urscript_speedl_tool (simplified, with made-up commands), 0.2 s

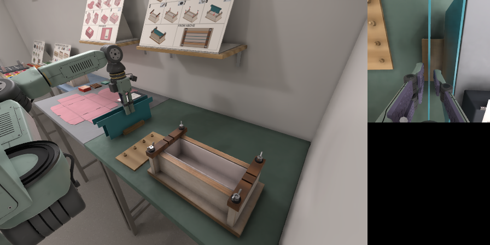R -282 370 715, 5 100 -3, -78 6 63, 17. Base. Camera 478, -3 54 84, 100 5 0

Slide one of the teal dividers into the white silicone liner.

speedl(in_tool([0.000, 0.000, 0.000, 0.00, 0.00, 0.00]), a=5)
rq_move(254)
set_base([0.000, 0.000, 0.00])
